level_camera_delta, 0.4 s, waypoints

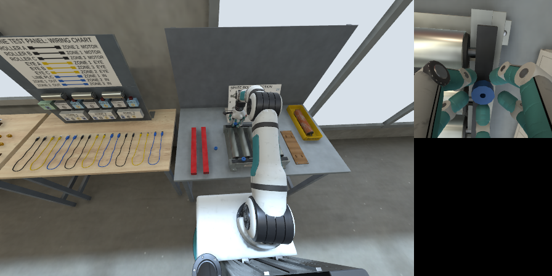R 220 784 726, 0 100 0, 72 0 69, 36, tips 0 -26 146, 25 -8 146, 16 21 147, -15 21 146, -25 -8 147. Base. Camera 886, 0 80 60, 100 0 0

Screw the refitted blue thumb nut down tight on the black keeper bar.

R500500500500399500499t500499500i501500500m500500500r500501500l500500500 B500500500
